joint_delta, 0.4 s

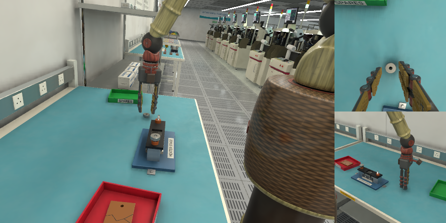R joints 3 36 39 77 0 28 -127, 627 -30 896, 1 -1 -100, -82 -57 0, 42. Torso joints 388. Camera 228 767 1257, 33 -86 -38, -91 -39 11

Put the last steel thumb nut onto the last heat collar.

R500511502494499493501500
